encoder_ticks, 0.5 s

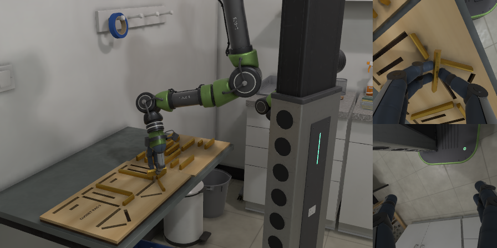R joints 0 -28 84 0 -112 0, 71 -221 804, -28 0 -96, 96 0 -28, 126, tips 0 -75 146, 12 74 147, -12 74 147. L joints 35 -20 99 -25 -101 -52, 233 367 873, 11 -5 -99, -95 28 -12, 4, tips 0 12 144, 12 -9 146, -12 -8 146. Torso joints 827. Base. Camera -803 1182 1484, 70 -64 -32, -68 -73 -1
2048,1729,3008,2047,768,2049,126,0,-75,146,12,74,147,-12,74,147,2445,1825,3174,1758,899,1458,4,0,12,144,12,-9,146,-12,-8,146,827,0,0,2048

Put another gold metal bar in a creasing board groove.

2049,1729,3008,2047,768,2049,126,0,-75,146,12,74,147,-12,74,147,2687,1834,3144,1666,1087,1191,0,0,-13,130,12,13,134,-12,13,134,827,0,0,2048
